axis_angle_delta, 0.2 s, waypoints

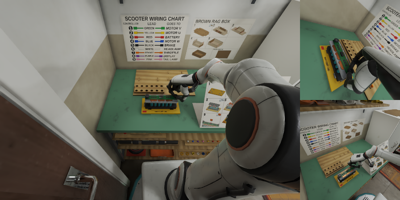R 512 -33 93, 0 3 -100, 80 60 2, 7, tips 24 46 154, 25 87 156, 9 62 91, -14 59 81, -31 59 73. Base. Camera 19 152 635, 66 -4 -75, -5 -100 0

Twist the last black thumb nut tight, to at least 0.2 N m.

position: -0.2 0.0 0.0; rotation: -0.04 -0.07 -1.00 13.5; gripper: 0.0; thumb: 0.1 0.8 -0.3; index: 0.2 -1.0 -0.4; middle: 0.0 0.2 -0.2; ring: 0.0 0.1 0.0; little: 0.1 0.0 0.0
base: 0.0 0.0 0.0
